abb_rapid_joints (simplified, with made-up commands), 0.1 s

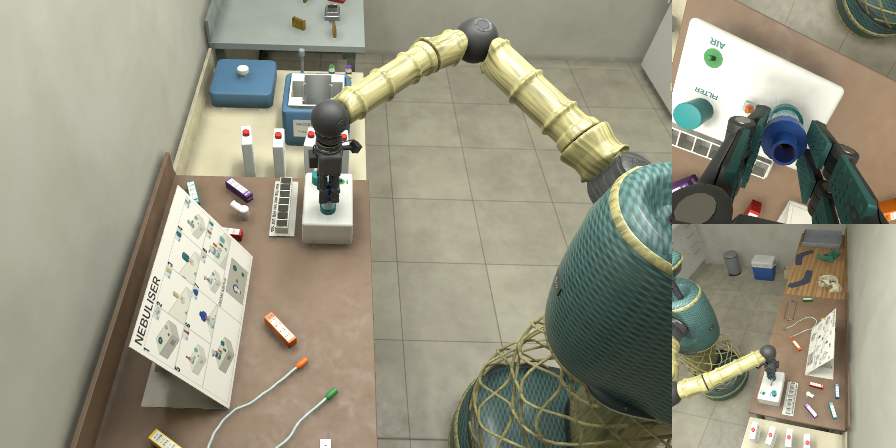R joints 111 43 73 99 105 85 -144, 766 -188 158, 0 1 -100, -30 95 0, 39. Torso joints 557. Base. Camera 574 826 1192, 11 -65 -75, -98 -19 2
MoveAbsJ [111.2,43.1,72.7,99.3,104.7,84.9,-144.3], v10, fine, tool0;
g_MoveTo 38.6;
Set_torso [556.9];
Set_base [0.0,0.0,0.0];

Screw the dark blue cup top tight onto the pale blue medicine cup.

MoveAbsJ [110.7,43.1,72.4,99.5,104.3,84.2,-144.3], v40, fine, tool0;
g_MoveTo 28.9;
Set_base [0.1,0.0,0.0];
